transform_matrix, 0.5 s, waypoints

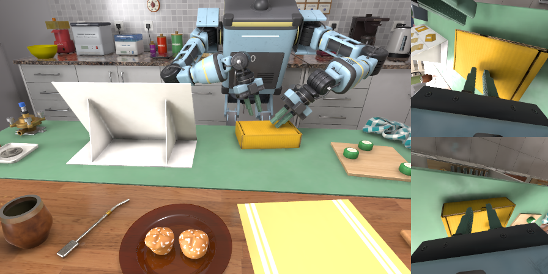R 437 -30 91, 14 33 -93, -39 88 25, 30. L 531 38 78, 7 -67 -74, -7 73 -68, 16. Base. Camera 1402 -170 442, -89 -6 -44, -7 100 0
right matrix: -0.909 -0.395 0.137 0.437 -0.334 0.883 0.329 -0.030 -0.251 0.253 -0.934 0.091; gripper: 0.030
left matrix: -0.995 -0.067 0.072 0.531 -0.098 0.732 -0.674 0.038 -0.008 -0.678 -0.735 0.078; gripper: 0.016
base: 0.000 0.000 0.000

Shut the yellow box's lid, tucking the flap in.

right matrix: -0.627 -0.673 0.392 0.448 -0.616 0.737 0.279 -0.053 -0.476 -0.067 -0.877 0.095
left matrix: -0.995 -0.068 0.071 0.531 -0.098 0.738 -0.667 0.038 -0.007 -0.671 -0.741 0.058
